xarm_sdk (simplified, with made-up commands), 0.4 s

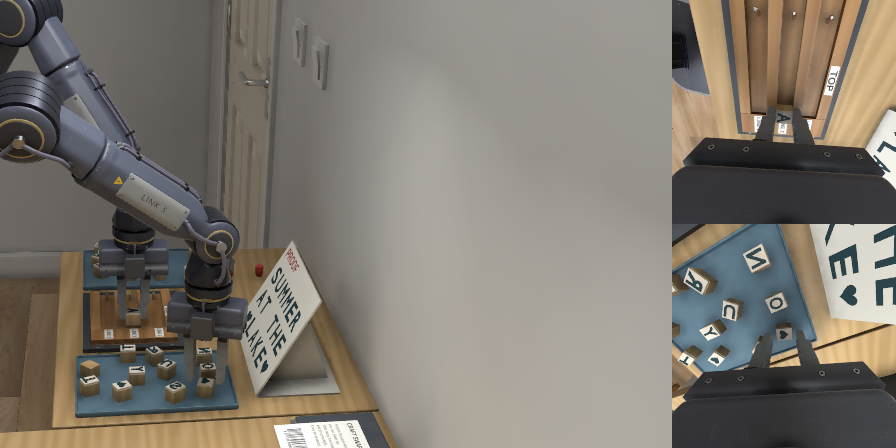R 580 -143 42, 0 0 -100, 99 -14 0, 33. L 446 59 43, -1 0 -100, 99 17 -1, 23. Base. Camera 644 -1494 796, 8 93 -35, 100 -6 8
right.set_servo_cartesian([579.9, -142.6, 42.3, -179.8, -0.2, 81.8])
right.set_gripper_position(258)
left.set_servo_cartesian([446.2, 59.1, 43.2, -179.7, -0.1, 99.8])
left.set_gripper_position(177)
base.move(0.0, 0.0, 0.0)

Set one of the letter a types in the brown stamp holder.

right.set_servo_cartesian([580.0, -142.0, 27.1, -179.8, -0.2, 81.8])
right.set_gripper_position(3)
left.set_servo_cartesian([447.3, 53.8, 32.1, -179.8, -0.1, 99.7])
left.set_gripper_position(254)
base.move(0.1, 0.0, 0.0)
